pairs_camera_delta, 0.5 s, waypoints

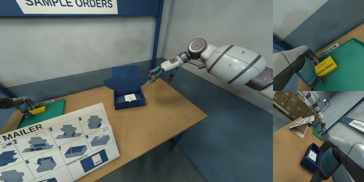R 160 -71 605, -25 63 74, -95 -3 -30, 119, tips 21 -14 152, 30 124 155, 6 131 154. L -766 150 663, -6 79 61, 53 55 -65, 48, tips 21 -25 153, 29 -93 154, 6 -93 154. Base. Head 3 40. Camera 567, 0 -77 -64

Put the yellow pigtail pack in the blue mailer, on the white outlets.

R: position x=+0 y=+0 z=+0 rotation rx=-0.1 ry=+0.1 rz=+0.0 index index_x=+0 index_y=+5 index_z=-2 middle middle_x=+0 middle_y=+0 middle_z=+0 | L: position x=+14 y=-69 z=-59 rotation rx=+0.1 ry=+1.3 rz=+1.1 grip=-15 thumb thumb_x=+2 thumb_y=-27 thumb_z=-6 index index_x=+0 index_y=+19 index_z=-4 middle middle_x=+0 middle_y=+10 middle_z=-2 | base forward=+0 left=+0 turn_left=+0.0
